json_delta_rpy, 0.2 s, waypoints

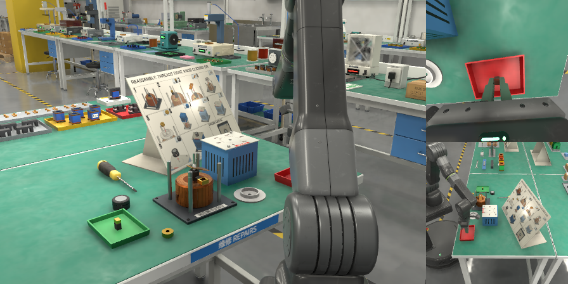R 116 -523 41, 1 0 -100, -58 -82 0, 12. Base. Camera 86 553 469, 25 -91 -32, -96 -26 1

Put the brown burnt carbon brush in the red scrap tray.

{"arm": {"position": {"x": 0.6, "y": -0.2, "z": -9.7}, "rotation": {"roll": -0.2, "pitch": 0.4, "yaw": 0.2}, "grip": 0.00}, "base": {"forward": -0.2, "left": 0.1, "turn_left": 0.0}}
